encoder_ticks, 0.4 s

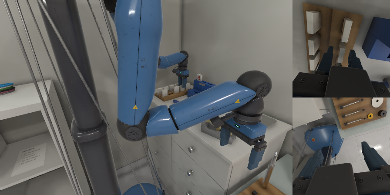R joints 18 -17 129 0 -112 -18, 305 -290 133, 0 0 -100, 0 -100 0, 94. L joints 24 28 63 0 -92 -17, 556 428 74, 0 0 -100, 12 -99 0, 38. Torso joints 845. Base. Camera -62 -545 512, 28 86 -42, 94 -34 -7
2256,1853,3517,2048,774,1840,94,2321,2367,2770,2047,1006,1853,38,845,0,0,2048

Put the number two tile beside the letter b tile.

2256,1853,3517,2048,774,1840,94,2321,2369,2758,2047,1018,1853,0,845,0,0,2048
